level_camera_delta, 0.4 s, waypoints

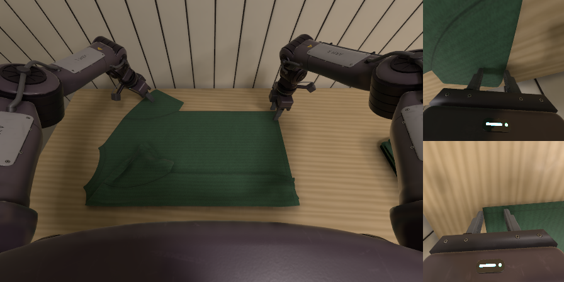R 269 582 502, 0 100 0, 0 0 -100, 47. L -291 578 589, 16 95 26, -85 0 52, 46. Base. Head 0 58. Camera 602, 0 85 53, 100 0 0

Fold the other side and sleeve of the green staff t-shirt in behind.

R500503497 L502506497500499500500 E499500
